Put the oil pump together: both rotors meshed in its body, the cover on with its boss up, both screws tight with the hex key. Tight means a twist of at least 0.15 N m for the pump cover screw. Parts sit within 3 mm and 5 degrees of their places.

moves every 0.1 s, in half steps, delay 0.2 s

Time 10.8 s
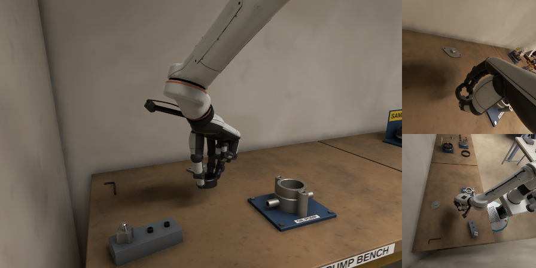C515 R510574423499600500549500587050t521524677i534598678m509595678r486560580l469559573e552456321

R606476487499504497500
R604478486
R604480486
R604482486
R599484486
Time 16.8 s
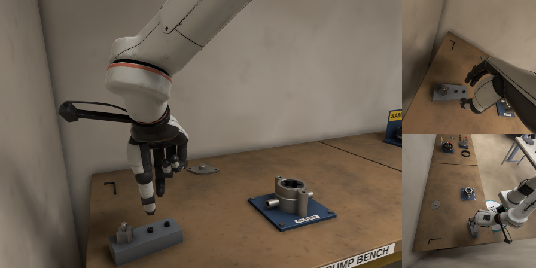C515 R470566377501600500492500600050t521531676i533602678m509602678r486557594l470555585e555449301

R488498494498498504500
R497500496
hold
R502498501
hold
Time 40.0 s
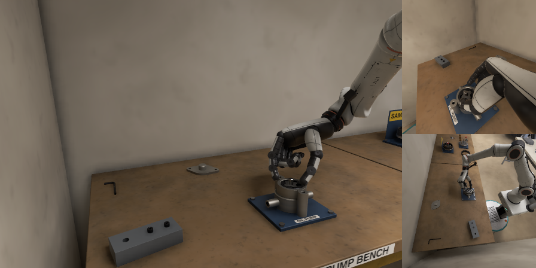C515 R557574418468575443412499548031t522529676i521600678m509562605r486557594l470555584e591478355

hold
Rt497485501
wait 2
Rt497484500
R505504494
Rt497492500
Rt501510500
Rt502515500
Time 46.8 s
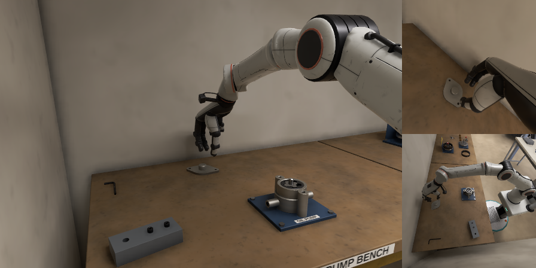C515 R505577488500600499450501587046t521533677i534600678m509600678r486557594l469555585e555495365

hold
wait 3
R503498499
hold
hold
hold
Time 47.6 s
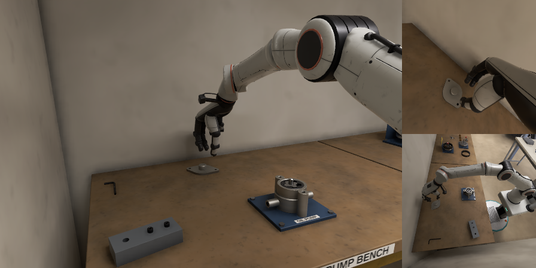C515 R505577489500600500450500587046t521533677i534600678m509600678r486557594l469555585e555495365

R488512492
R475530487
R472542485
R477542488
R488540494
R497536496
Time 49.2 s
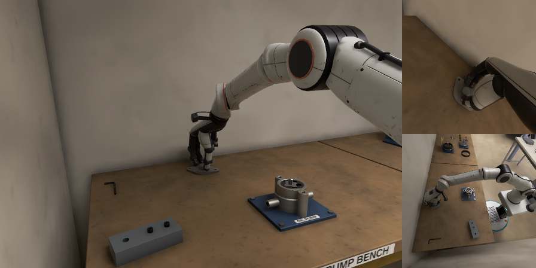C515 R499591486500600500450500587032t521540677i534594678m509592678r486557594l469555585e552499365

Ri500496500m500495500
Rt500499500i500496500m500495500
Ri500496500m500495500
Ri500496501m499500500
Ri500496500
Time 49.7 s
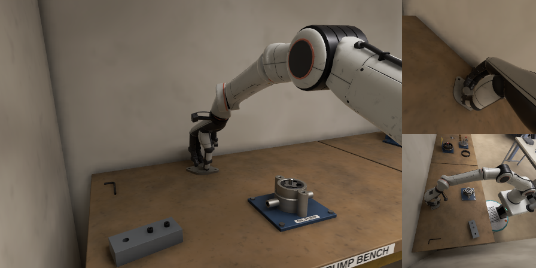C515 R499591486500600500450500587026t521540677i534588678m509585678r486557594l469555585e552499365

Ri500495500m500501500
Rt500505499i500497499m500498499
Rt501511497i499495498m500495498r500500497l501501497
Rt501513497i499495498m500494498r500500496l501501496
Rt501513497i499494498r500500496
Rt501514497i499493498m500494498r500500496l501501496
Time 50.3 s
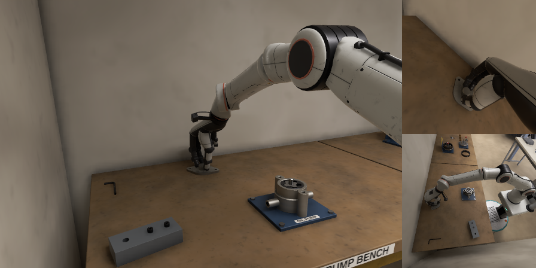C515 R499591486500600500450500587022t521541676i534585678m509584677r486557592l470556583e552499365

Rt501516496i498492497m500493497r500500496
Rr500500496l501501497
Rr500501496l500501497
R502494496r500501496l500501497
R506478492500502500500
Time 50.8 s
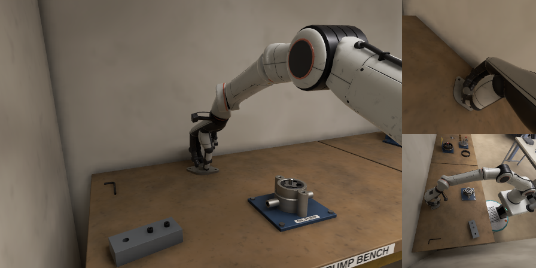C515 R499591486500600500450500587021t521542677i534584678m509584678r486557586l470557577e552499365

R514460482500508500500t502516496i499492498r499501497l500501497
R530448464500518500500t502517496r499501497
R545446444500526500500t502519495i498491497m499492496r499502498
R554448431500530500500t502521494i498489497m499490496r500502498
R557454424498532499500t502522493i498488496r500502499
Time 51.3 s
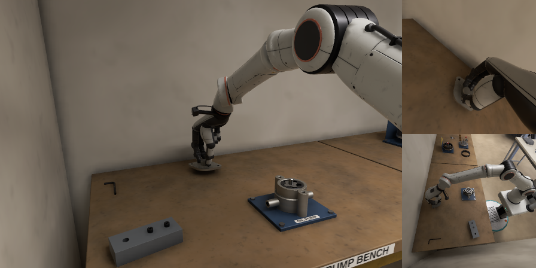C515 R504583481499600500459500591021t522542677i534585678m509584678r486559581l469559573e555483357

R561460421497532496500r500502499
R563464422497532496500
R564468420496532498500
R563470422496532498500
R564472420496532495500
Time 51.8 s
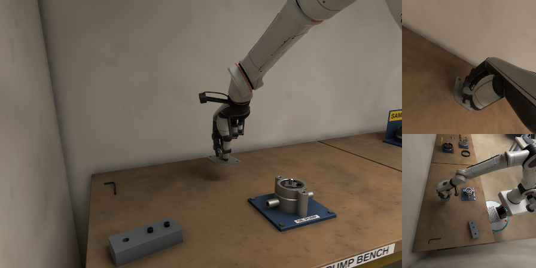C515 R521572461498600502488498599020t522543676i535584678m509584678r486561580l469559572e561462337

R565474419496532495500
R565478419497534496500
R565482419496534498500
R565484419496532498500
R567488420496532495500
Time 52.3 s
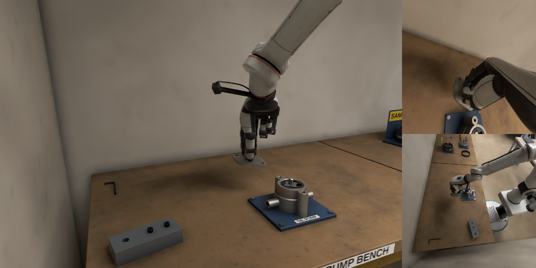C515 R538565439499600502520498598020t522543676i535584678m509584678r486561580l469559572e568451317

R562496424496530495500
R556502432496528498500
R543504448496522498500
R529502466496514498500
R515502483496508498500
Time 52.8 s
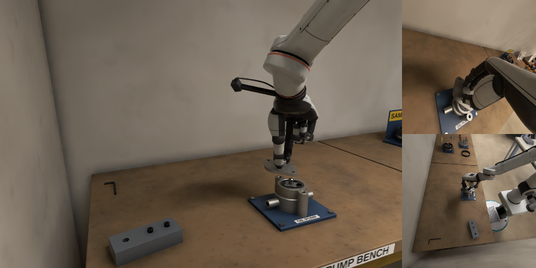C515 R555564419499600502546499589020t522543676i535584678m509584678r486561580l469559572e573447302

R506500492
R502500496
hold
Rt502521494i497489496m500489495
hold
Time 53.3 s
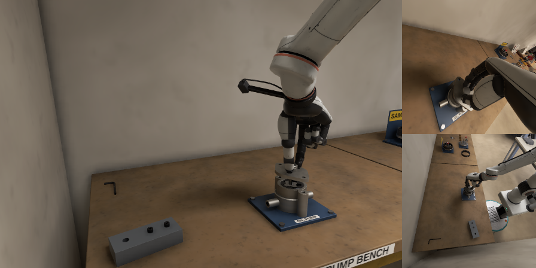C515 R558564416500600500550500586020t522543676i535584678m509584678r486561580l469559572e573446301

hold
R503508499
R504520497
R504524497502498501500
R501520498
R501518498
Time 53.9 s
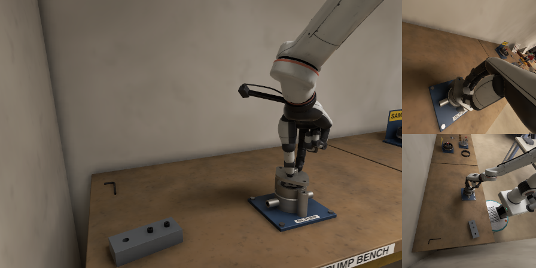C515 R558568416500600500550500587020t522543676i534584678m509584678r486561580l469559572e573447302

R501518498
R501510498
R501502498
hold
hold
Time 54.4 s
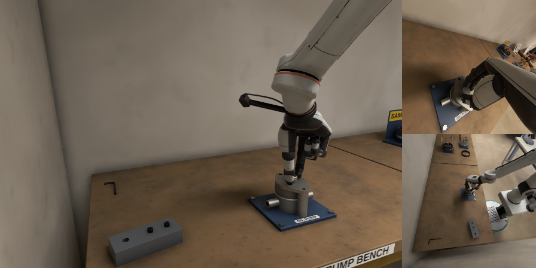C515 R558572416500600501550500587020t522543676i534584678m509584677r486561580l469559572e572447304

hold
hold
R501500498
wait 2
R503502499t501511497i499494498m500494497
Rt500499500i500499500m500499500
Ri500501500m500501500
Rt500499500i500502500m500502500
Rt500499500i500502500m500503500
Rt500498500i500503500m500503500
Rt500496500i499507500m500507500r500497504l500500503
Rr500496505l500498505
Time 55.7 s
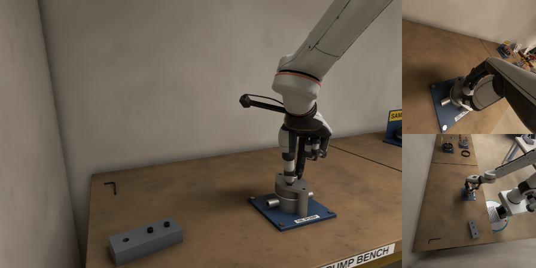C515 R559572416499600501550500587025t522540677i534587678m509587678r486561580l469559572e572447305

Rr500498508l501496506
Rt499498500i500501500r500499505l501498506
R498490499r500500503
R498474499r500500503l500501504
R500464500t500501500r500500503l500500503
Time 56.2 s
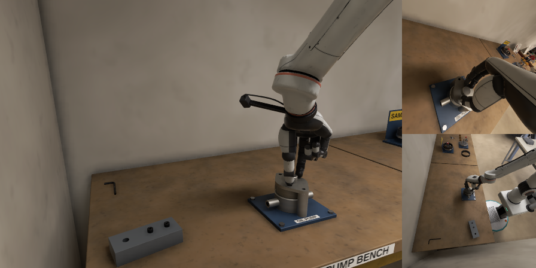C515 R559572416500600501550500587035t521537676i533594678m509593677r486557588l469556580e572447304

R501466498t500503500r500500503
R501474498t500504500r500500503l501499501
R501486498l501499501
R502494501t500501500
hold
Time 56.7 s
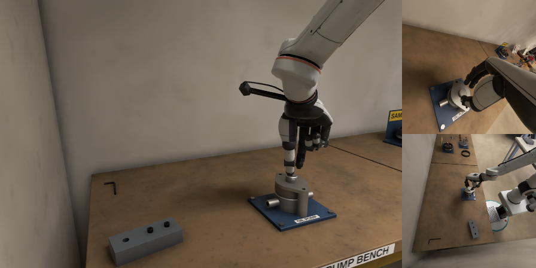C515 R558565416500600501550499587032t521539676i533594678m509593677r486557593l470555584e574446300

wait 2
R501498498t500498501i500502501m500499500
Rt500487503i499516503m499490494
Rt500470503i496535503m498471466
Rt500455499i491543499m499470442
Rt501463497i493536495m501485449
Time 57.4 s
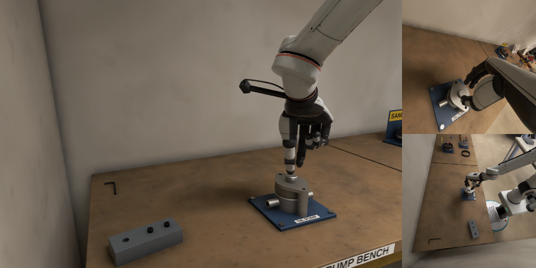C515 R558564416500600501550500587042t521531679i533605681m508585673r486557593l470555585e574446300

Rt500475496i492519495m501500468
Rm501500486
Rt500496499m500500492
hold
Rm500500499
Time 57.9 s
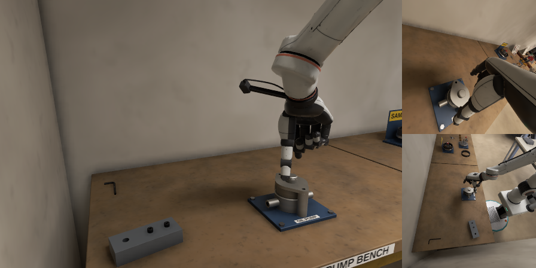C515 R558564416500600501550500587099t521485675i521648676m509562608r486557593l470555585e574446300

hold
R496500498t500505501i500490502
R480500492500498500500t500511501i500485502
R457502482500494500500t500515501i500484501
R433506472500488500500i500487500
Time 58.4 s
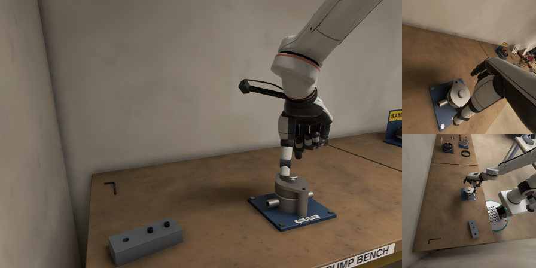C515 R557565415499600501549500587090t521489676i521638678m509562606r486557593l470555585e573446300

R416510467500484500500i500488500
R407514463500484500500i500487500
R403516461498484499500t500501498i500488499
R400518462497482501500t500508500i500488492
R399520461498482504500t500512500i501488484
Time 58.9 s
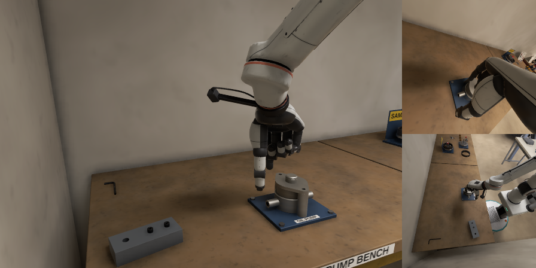C515 R534567406501600501537498593066t522501677i521616678m509562606r486557593l470555585e571446299

R400520462498482504500t500512500i502488481
R400520462499482502500t500511500i502490488
R402518463497482501500t500510497i502490495
R403516461496482503500t500510489
R407514463498484504500t501512481i501494500
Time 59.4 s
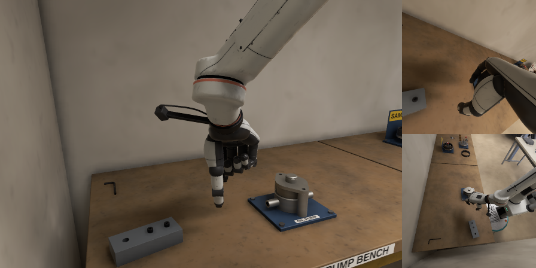C515 R506573395502600501521499598038t522519676i524596657m509562606r486557593l470555585e563448303

R416510467498486504500t501511482i500496500
R436506476498488504500t501510489
R461502484499492502500t501509496
R480500492499496502500t501507499
R492500498t501505500
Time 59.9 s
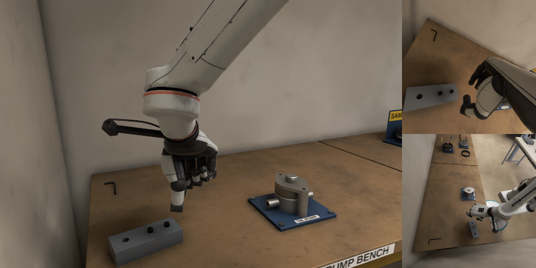C515 R486576387501600501510499600017t523537655i525591657m509561605r486557593l470555585e555450304

R498498499
Rt500503500
R503498499t500501499i501496499m500500499l500501499
Rt500500499i500499500m500501500l500501500
Rt500501499i500497499
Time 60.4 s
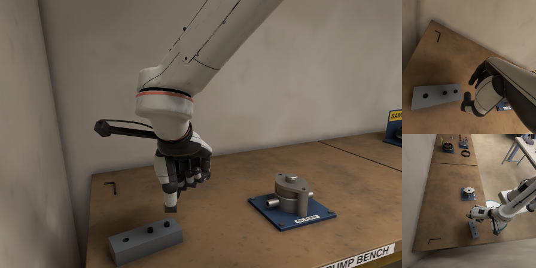C515 R485576387500600500509500600011t524543655i525590657m509561605r486557593l470555584e554450305

Rt500501500i499501500m500500501l500500501
R500502500t500501501i500501500
R491518500
R484534501500498500500
R482546500
R482548500
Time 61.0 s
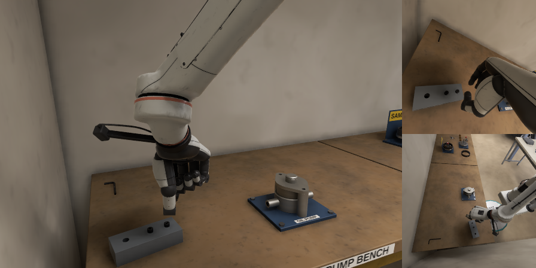C515 R483580387501600500509500600010t524544655i525590657m509562606r486557593l469556585e551452307

R488544501
R497534501
R503518499
hold
hold
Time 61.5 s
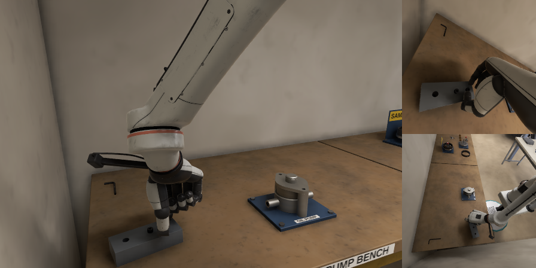C515 R480590387501600500508500600010t524544655i525589656m509562606r486557593l469556585e544455311

Rt500503500i500498501
Rt500505500i500496501
Ri500495500
Rt500503500i500495500
Rt500502500i501495500
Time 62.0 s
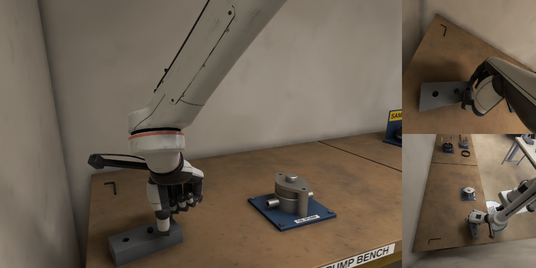C515 R480590387500600500508500600004t524548655i525586657m509561606r486557593l469556585e544455311

Rt500503500i500499500
Rt500503500i500501500
Rt500499499i500498499
Rt501502498i501495498m500500498r500500498l501500498
Rt501506497i502491497m500499495r500500496l501501496
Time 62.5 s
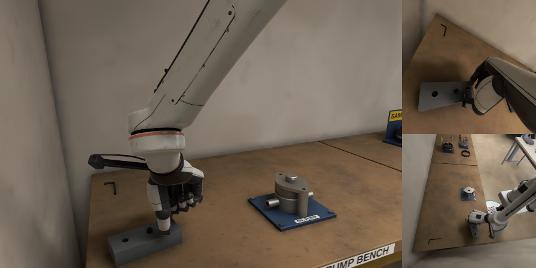C515 R480590387500600500508500600001t524551655i526584656m509562606r486557593l469556585e544455311

Rt501509496i502491496r500500496
Ri501493497m500500495r500500496l501501496
Rt501509496i501492496m500500495r500500496l501501497
Rm500500495r500500496l501501497
Rt501510496m500500496r500501496l500501497
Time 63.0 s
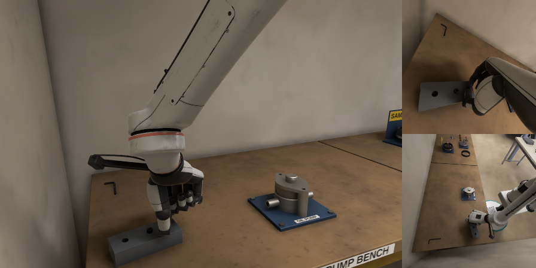C515 R480590387500600500508500600000t525552654i527579655m509561598r486557587l470557579e544455311

Rm500500496r499501496l500500497
Rm500500496r499501496l500500497
R503498499m500501496r499501497l500501497
R503492499
R503484499i501491496m500502498r500502498l500501498
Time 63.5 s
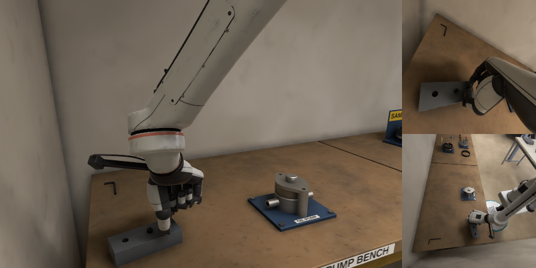C515 R480590387500600500508500600000t524552654i527580655m509561591r486558582l469558574e544455311

R503480499
R504478500499502502500
R509478500499504502500
R517476502500506500500
R534470504500514500500
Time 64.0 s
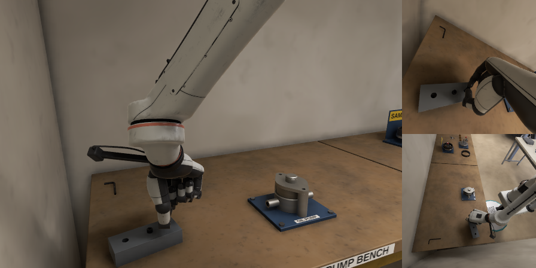C515 R480585387500600500510500600000t524552654i526579656m509563589r486560580l469559572e547454309

R552464509500522500500
R572466513500528500500
R587468516498532499500
R594472515498536499500
R595474516499536497500
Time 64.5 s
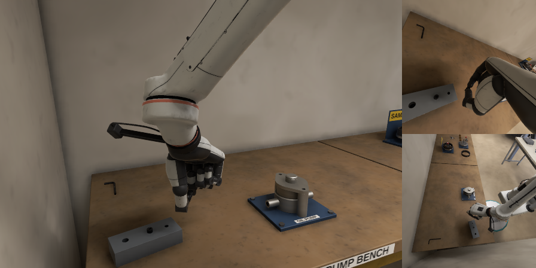C515 R496577390499600500531500595000t524552654i526579656m509563589r486560580l469559572e555450306

R597478517499536497500
R597482517501536498500
R597484517501536498500
R599486518499536497500
R597488517500536496500
